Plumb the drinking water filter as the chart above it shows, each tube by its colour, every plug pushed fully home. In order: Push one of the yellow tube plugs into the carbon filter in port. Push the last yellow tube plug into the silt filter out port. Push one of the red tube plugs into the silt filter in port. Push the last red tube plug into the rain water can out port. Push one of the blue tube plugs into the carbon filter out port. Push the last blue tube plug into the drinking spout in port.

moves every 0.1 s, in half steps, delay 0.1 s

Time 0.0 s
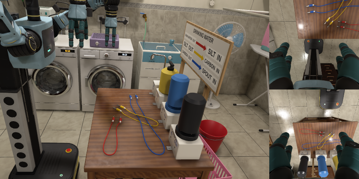C526 R448547452500600500492500600112t519434631i519566631m481566631r481434631e378511426 L470566535500600500507500400112t519566631i519434631m481434631r481566631e427526597

R498498502 L498498502
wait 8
R496500503t500501500i500499500m500499500r500501500
R496504503t500512500i500488500m500488500r500512500
R496506503e507508489
Rt500511499i500489499m500489499r500511499e507510489
R498502502t500511499i500490499m500490499r500510499
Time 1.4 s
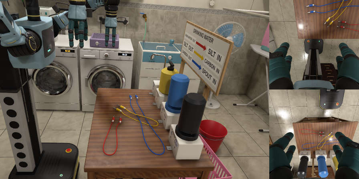C526 R448548452500600500492500600094t519445631i519555632m481555632r481445632e378511426 L470566535500600500507500400112t519566631i519434631m481434631r481566631e427526597

Rt500512496i500489498m500489498r500511498
Rt500513489i500488492m500488492r500512492
Rt500517483i500485486m500485486r500515486 L496500503
Rt500514485i500484483m500484483r500516483
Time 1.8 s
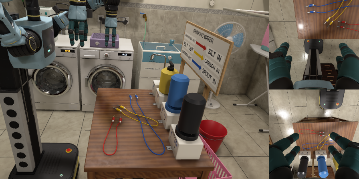C526 R448548452500600500492500600064t519462624i519542627m481542627r481458627e379512425 L471567535500600500507500400112t519566631i519434631m481434631r481566631e427526597

Rt500510489i500487486m500487486r500512486
Rt500508494i500491490m500491490r500509490
Rt500508498i500492495m500492495r500508495
R496498503t500503499i500493497m500493497r500508497
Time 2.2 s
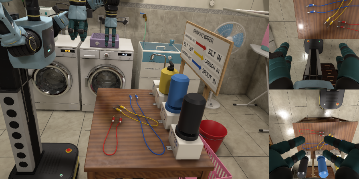C526 R448548452500600500492500600033t519476610i519526611m481526611r481474611e379512425 L470567535500600500507500400112t519566631i519434631m481434631r481566631e427526597

Rt500503500i500497499m500497499r500503499
Rt500501499i500499499m500499499r500501499
R496498503t500504498i500497498m500497498r500503498
Rt500501500i500499500m500499500r500501500
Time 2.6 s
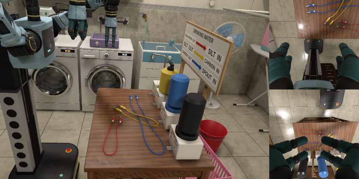C526 R448548452500600500492500600025t519480609i519521609m481521609r481478609e379512425 L470567535500600500507500400112t519566631i519434631m481434631r481566631e427526597

Rt500502500i500497499m500497499r500503499
Rt500499501i500499501m500499501r500501501
hold
B500499504
Rt500499500 B501496515
B502492530
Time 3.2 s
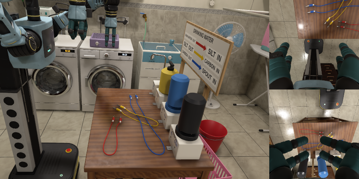C526 R448548452500600500492500600022t519481609i519519609m481519609r481481609e379512425 L470567535500600500508500400112t519566631i519434631m481434631r481566631e427526597

B504488545
B505485557
B505483565
B506482569
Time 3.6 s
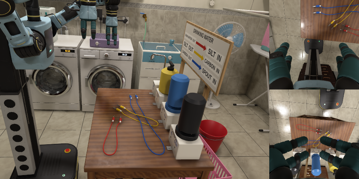C526 R459548460500600500480500598023t519480609i519519609m481519609r481481609e394512424 L470567545500600500520500402112t519566631i519434631m481434631r481566631e420526600

B506482570
B506484566
B505486559
B504488547
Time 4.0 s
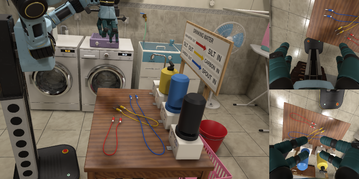C526 R474548474500600500460500592023t519480609i519519609m481519609r481481609e418512426 L468567560500600500540500408112t519566631i519434631m481434631r481566631e407526605

B502491533
B501495518
B500497510
B499496516
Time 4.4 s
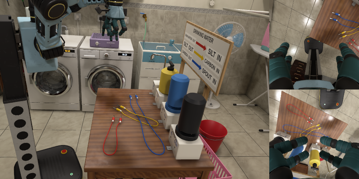C526 R481548484500600500450500587023t519480609i519519609m481519609r481481609e430512429 L466567568500600500549500413112t519566631i519434631m481434631r481566631e400526606

B499492531
B498488546
B498484557
B498482565
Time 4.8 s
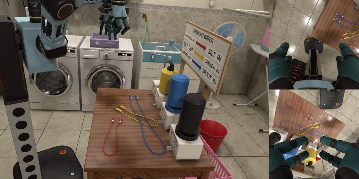C526 R484548491500600500443500582023t519480609i519519609m481519609r481481609e438512432 L461567574500600500557500418112t519566631i519434631m481434631r481566631e393526605

B498481570
B497481570
B498483566
B498485558
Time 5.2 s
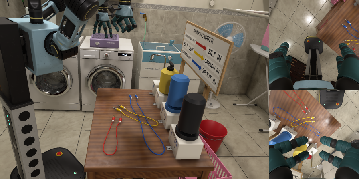C526 R490548507500600500428500569023t519480609i519519609m481519609r481481609e456512441 L451567584500600500572500431112t519566631i519434631m481434631r481566631e377526602

B498488546
B499491532
B500496516
hold
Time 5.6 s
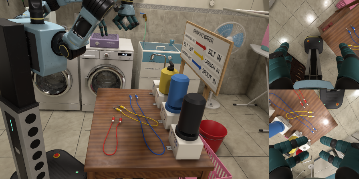C526 R491548520500600500419500558023t519480609i519519609m481519609r481481609e468512450 L442567591500600500581500442112t519566631i519434631m481434631r481566631e367526597

hold
hold
hold
hold
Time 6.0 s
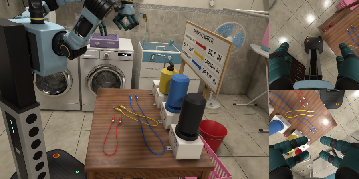C526 R491548521500600500418500557023t519480609i519519609m481519609r481481609e468512450 L441567591500600500582500442112t519566631i519434631m481434631r481566631e366526597

hold
R503502494
R514510488500498498500
R531524474502496498500e504514480
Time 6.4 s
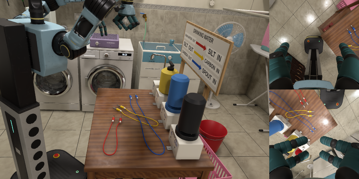C526 R491548521500600500418500557023t519480609i519519609m481519609r481481609e468512450 L442567591500600500582500442112t519566631i519434631m481434631r481566631e366526597

R551542458502492496500e506524470
R569560442502488496500e507534461
R579582431502482496500e510546453
R580606421500474498500e514556447
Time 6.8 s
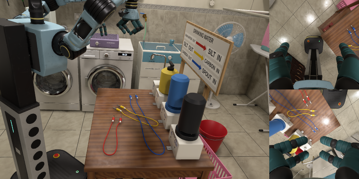C526 R499554515501600501416500555023t519480609i519519609m481519609r481481609e469516446 L441567591500600500582500442112t519566631i519434631m481434631r481566631e366526597

R576630419498464498500e517566446
R564654423498454500500e521578446
R546674433498442502500e526588453
R524688449498430504500e529596459
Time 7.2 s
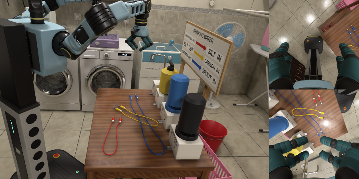C526 R511572503500600502408499540023t519480609i519519609m481519609r481481609e472526437 L441567591500600500582500442112t519566631i519434631m481434631r481566631e366526597

R506698466496422503500e534600472
R492700485496418502500e538600484
R480698502496414500500e539596495
R468688514498412498500e539588507
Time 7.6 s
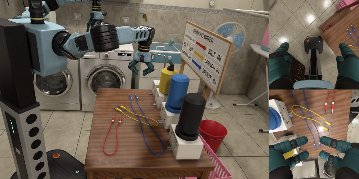C526 R515602496497600501400497503023t519480609i519519609m481519609r481481609e476541431 L441567591500600500582500442112t519566631i519434631m481434631r481566631e366526597

R455672525498410496500e537580513
R444652531500412496500e534572518
R440630533502414496500e532564522
R440608533502422496500e528550521
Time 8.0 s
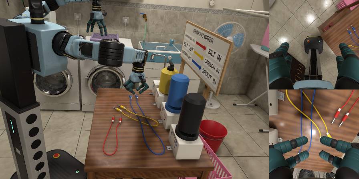C526 R510631499497600498410497457023t519480609i519519609m481519609r481481609e482554432 L442567591500600500582500442112t519566631i519434631m481434631r481566631e366526597

R444586529502430496500e525538523
R451566524502444496500e520528521
R462546518502458496500e514520514
R473528511502474498500e509512509
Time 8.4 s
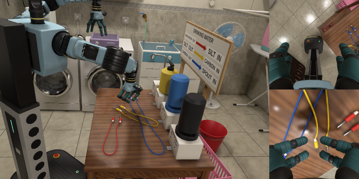C526 R502646504499600499433498426023t519480609i519519609m481519609r481481609e486561436 L441567591500600500582500442112t519566631i519434631m481434631r481566631e366526597

R485512504502486498500e506506503
Re502504500
hold
hold
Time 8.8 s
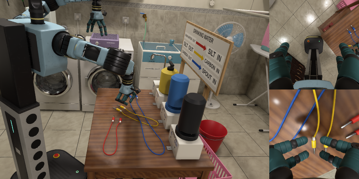C526 R499650505500600500442500419023t519480609i519519609m481519609r481481609e487562437 L441567591500600500582500442112t519566631i519434631m481434631r481566631e366526597

hold
hold
R496512500500512500500
R496526500500524500500
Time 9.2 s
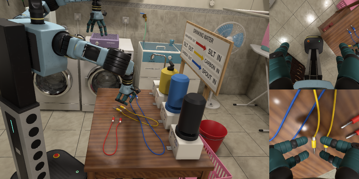C526 R499650505500600500442500419023t519480609i519519609m481519609r481481609e487563437 L441567591500600500582500442112t519566631i519434631m481434631r481566631e366526597

R494544499500532500500
R494556499500530500500
R496560500502522500500
R496558500
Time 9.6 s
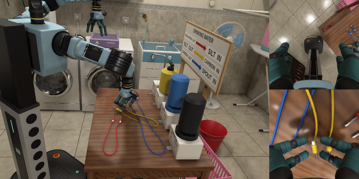C526 R498657505500600500430500428023t519480609i519519609m481519609r481481609e489564439 L441567591500600500582500442112t519566631i519434631m481434631r481566631e366526597

R498542500
R496522500500502500500
R496512498
Ri500501501m500501501r500499501
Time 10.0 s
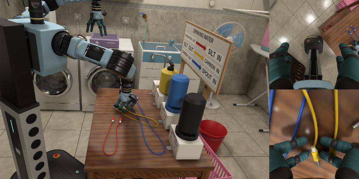C526 R498662505500600500428500431022t519481608i519519608m481518608r481481608e490565442 L441567591500600500582500442112t519566631i519434631m481434631r481566631e366526597

Rt500500501
Rm500502501
Rt500500502i500502502m500502502
R496508498r500498502
R496506498t500504502i500497502m500497502r500503502
Rt500504501i500496501m500496501r500504501
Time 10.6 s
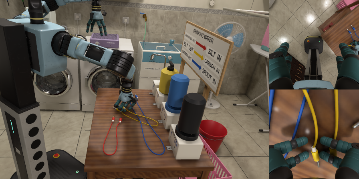C526 R498662506500600500428500431022t519481608i519519608m481519608r481481608e490566442 L441567591500600500582500442112t519566631i519434631m481434631r481566631e366526597

R496506498t500504501i500496501m500496501r500504501
Rt500505500i500496500m500496500r500505500
Ri500496501m500496501r500504501
Rt500504501i500496501m500500501r500500501
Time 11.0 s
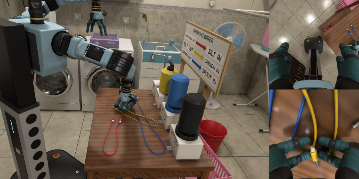C526 R498662505500600500428500431012t519486608i519515608m481515608r481486608e490566442 L441567591500600500582500442112t519566631i519434631m481434631r481566631e366526597

Rt500504501i500496501m500501501
Rt500504501i500496501
Rt500504501i500496501r500499501
R498506498500500500500t500504501i500496501
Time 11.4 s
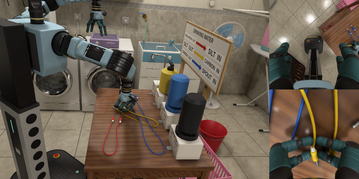C526 R498662505500600500428500431002t519492609i519510608m481514608r481486608e490566442 L441567591500600500582500442112t519566631i519434631m481434631r481566631e366526597

Rt500502499i500496498m500496498r500504498
Rt500507493i500488490m500487491r500513491
Rt500512489i500481483m500481484r500519484
Rt500513489i500481483m500481484r500519484
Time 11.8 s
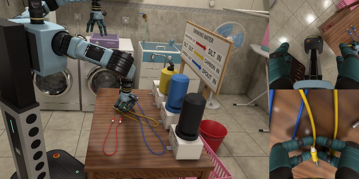C526 R498662505500600500428500431001t519492608i519510608m481513608r481488608e490566442 L441567591500600500582500442112t519566631i519434631m481434631r481566631e366526597

hold
R496502498
hold
hold
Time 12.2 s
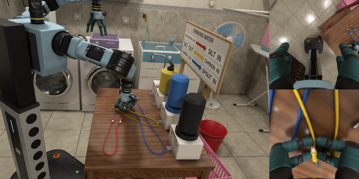C526 R498662505500600500428500431000t519493607i519509607m481512607r481489607e490566442 L441567591500600500582500442112t519566631i519434631m481434631r481566631e366526597

R497482494500504500500
R500460486500512500500
R504434464500532500500
R509422441500556500500
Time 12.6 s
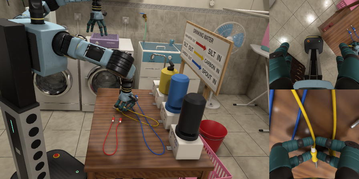C526 R498661505500600500426500432000t519493607i519509607m481512607r481489607e489565440 L442567591500600500582500442112t519566631i519434631m481434631r481566631e366526597

R514426415500580500500e425462418
R520436398500596500500
R524452388500606502500
R528466385500610502500
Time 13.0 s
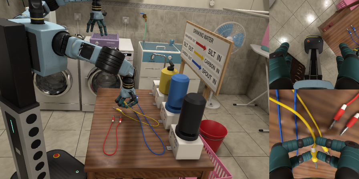C526 R501649494500600501407501463000t519493607i519509607m481512607r481489608e479559429 L441567591500600500582500442112t519566631i519434631m481434631r481566631e366526597

R530478385500612500500
R532486383500612500500e426482459
R534492383500612500500e434490466
R538498384500610500500e445496473
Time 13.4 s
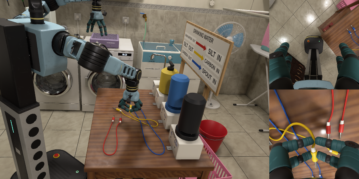C526 R506645476500600501402500522000t519493607i519509607m481512607r481489608e466554420 L441567591500600500582500442112t519566631i519434631m481434631r481566631e366526597

R542504384500610500500e458498481
R546510385500610500500e473502489
R552516383498612500500e485508492
R560522386498610500500
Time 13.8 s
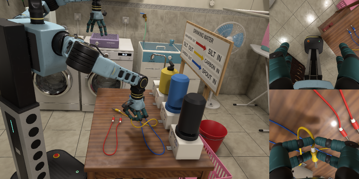C526 R513645458500600502432499574000t519493607i519508607m481512607r481489608e459553417 L441567591500600500582500442112t519566631i519434631m481434631r481566631e366526597

R571528396498602498500
R580534409498590498500
R576534435498566498500
R567528460498542498500e550532522
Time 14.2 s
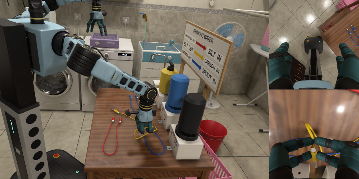C526 R523650441501600501483499598000t519493607i519508607m481511607r481489608e461556417 L441567591500600500582500442112t519566631i519434631m481434631r481566631e366526597

R545518481498522498500e532522516
hold
R508502499
R502498500
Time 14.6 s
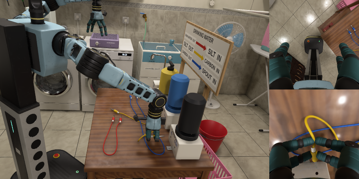C526 R532654436501600500502500600000t519493607i519508607m481511607r481489608e467560420 L442567591500600500582500442112t519566631i519434631m481434631r481566631e366526597

hold
hold
hold
hold
hold
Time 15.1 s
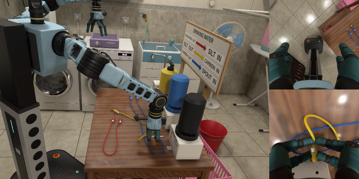C526 R533654436501600500502500600000t519493607i519508607m481511607r481488608e467560420 L441567591500600500582500442112t519566631i519434631m481434631r481566631e366526597

R498498502
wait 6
R502502498
R510504499
R522504501
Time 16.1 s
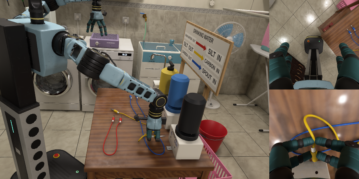C526 R533654436501600500502500600000t519493607i519508607m481511607r481488608e467560420 L441567591500600500582500442112t519566631i519434631m481434631r481566631e366526597

R532502502
R536500502
R534498502
R530496504
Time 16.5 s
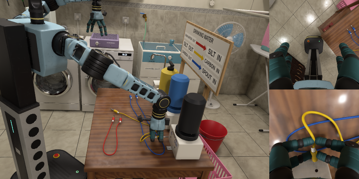C526 R537655436501600500502500600000t519493607i519508607m481511607r481488608e471561422 L441567591500600500582500442112t519566631i519434631m481434631r481566631e366526597

R528496501500498498500
R526496501
R528498503
R530498504498498498500
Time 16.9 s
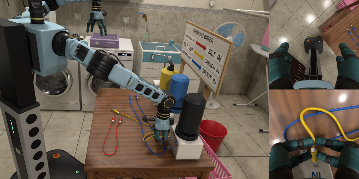C526 R542654436501600500501500600000t519493607i519508607m481511607r481488608e475562425 L441567591500600500582500442112t519566631i519434631m481434631r481566631e366526597

R534498504
R534500504
R536500504
hold
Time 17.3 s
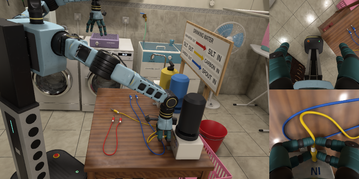C526 R545654437502600500501500600000t519493607i519508607m481511607r481488608e478563428 L441566591500600500582500442112t519566631i519434631m481434631r481566631e366526597

R518500502
hold
hold
hold
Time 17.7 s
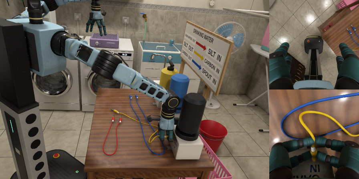C526 R547654437502600499500501600000t519493607i519508607m481511607r481488608e480564429 L440566591500600500582500442112t519566631i519434631m481434631r481566631e366526597

R510500501
R506498501502500502500t500511491i500483485m500483486
R504498500t500506494i500488490m500488491r500513489
R500500500t500496499i500500498m500499498r500502497
Rt500488502i500510502m500507502r500493501
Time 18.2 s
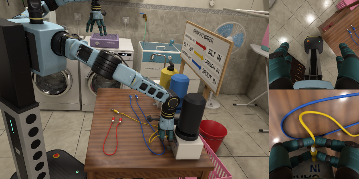C526 R547654437502600500500500600000t519493607i519508607m481511607r481488608e479564429 L441567591500600500582500442112t519566631i519434631m481434631r481566631e366526597

Rt500488503i500512503m500509502r500492501
Rt500491502i500512503m500509502r500493501
Rt500497500i500506501r500496500
R496496502i500501500r500499500
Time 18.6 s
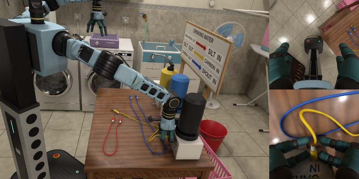C526 R548654437502600500500500600021t519481609i519519609m481518609r481481609e479564429 L442567591500600500582500442112t519566631i519434631m481434631r481566631e366526597

Rm500502501
R494494501r500501500
R480482498
R460466497500498500500m500499500
